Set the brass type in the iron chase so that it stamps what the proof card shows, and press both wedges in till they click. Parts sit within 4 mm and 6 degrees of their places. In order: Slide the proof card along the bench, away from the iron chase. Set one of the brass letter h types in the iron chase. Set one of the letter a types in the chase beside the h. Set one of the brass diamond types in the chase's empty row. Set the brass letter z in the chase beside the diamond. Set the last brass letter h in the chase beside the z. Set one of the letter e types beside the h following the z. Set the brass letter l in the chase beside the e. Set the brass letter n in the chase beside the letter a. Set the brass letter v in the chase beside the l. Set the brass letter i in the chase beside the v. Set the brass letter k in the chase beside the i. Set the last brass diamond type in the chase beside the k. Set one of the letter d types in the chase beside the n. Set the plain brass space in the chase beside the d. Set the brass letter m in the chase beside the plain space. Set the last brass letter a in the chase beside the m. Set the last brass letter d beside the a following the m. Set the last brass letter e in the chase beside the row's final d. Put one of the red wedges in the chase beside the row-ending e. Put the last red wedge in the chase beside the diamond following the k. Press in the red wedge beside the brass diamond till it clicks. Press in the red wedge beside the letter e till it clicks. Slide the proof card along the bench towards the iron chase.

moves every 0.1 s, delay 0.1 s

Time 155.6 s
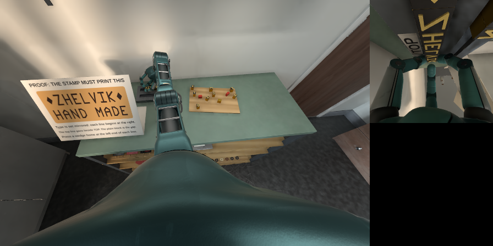C560 R437634397433573487472459413016t500480652i519511652m494504647e483586325

hold
Rt500494501i501501500
Ri499499501
Rt500495502
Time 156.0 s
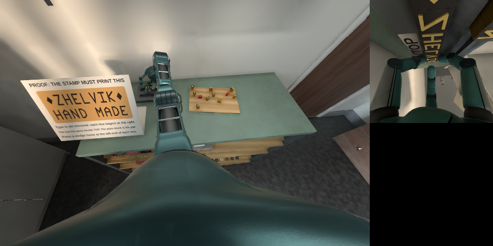C560 R437634397433573487472459413023t500478651i522512652m490506647e483586325

Rt500495502
hold
Rt500495502
Rt500495502
R500501500
R500494500t500494502
R501486501500501499500
R508479503501501498500t500498501m498501501
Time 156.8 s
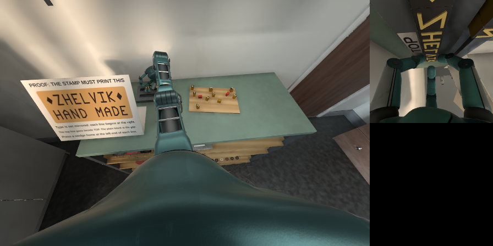C560 R437633397433574487472459413024t500474653i520512652m490506647e483586325

R518477504501501497500t500503500m494504504
R535481506501502496500t500504499m492505504
R548488507501504494500m492505504
R557495507500506492500i501500500
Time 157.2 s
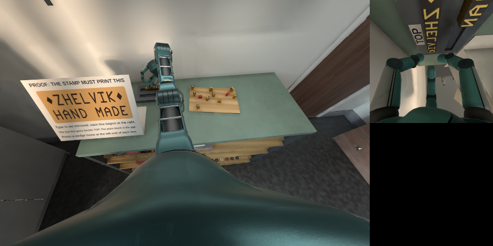C560 R445624399436577490468462413028t500474653i520512652m485508650e486585325

R561499506500507491500m496502502
R563501505501509490500
R563503504501510490500
R563503502501510491500
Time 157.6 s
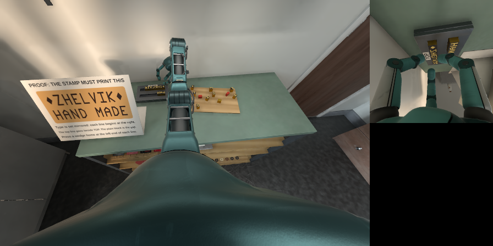C560 R471623402446584497454467417031t500476653i521512652m480512652e495587325

R563503502501510491500
R558502501501510491500
R550502500501510492500
R540504499501508494500
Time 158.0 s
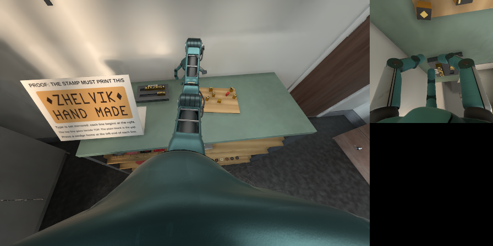C560 R497625403457590506439476425032t500476653i521512652m479512652e505590324

R530507499502506495500
R517510500
R506512500
R500508500
